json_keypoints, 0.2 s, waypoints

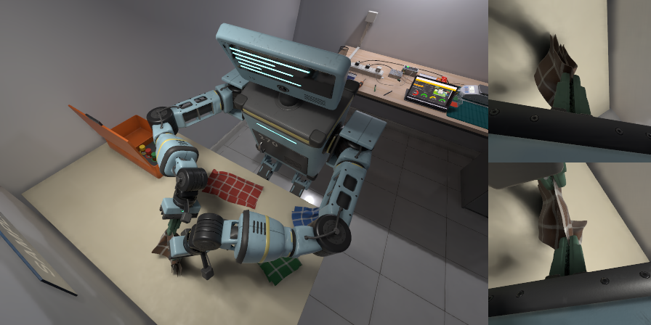R 610 -92 123, 53 -4 -85, 76 -43 49, 3. L 654 -17 124, 31 -41 -85, 75 -44 49, 3. Base. Camera 744 262 831, -56 -37 -74, -61 79 6
{"right": {"points": [547.0, -87.1, 225.4, 601.7, -87.6, 117.9, 618.8, -97.4, 129.0]}, "left": {"points": [616.0, 32.6, 226.5, 662.4, -22.0, 129.6, 644.9, -11.8, 118.2]}, "base": [0.0, 0.0, 0.000]}

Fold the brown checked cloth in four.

{"right": {"points": [528.7, -77.3, 212.5, 588.3, -80.4, 107.9, 603.1, -88.7, 118.5]}, "left": {"points": [599.0, 43.7, 214.6, 647.8, -12.6, 120.0, 633.1, -4.0, 109.4]}}
